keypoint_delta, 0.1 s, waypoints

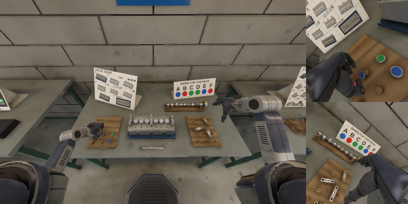R 390 495 356, 0 100 0, 0 0 100, 96, tips 15 -12 123, 21 106 124, 4 106 125, -13 107 122, -28 104 102. L -382 708 320, -2 100 0, -18 0 -98, 20, tips 17 -23 107, 17 -71 108, 6 -43 74, -10 -40 66, -22 -39 60. Base. Head 0 49. Camera 742, 0 75 66, 100 0 0

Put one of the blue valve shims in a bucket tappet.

R500500501500499498500501498 L501522499498501502497500503t499500499i500500500m500500500r500499500l500500500 B500500500 E498500
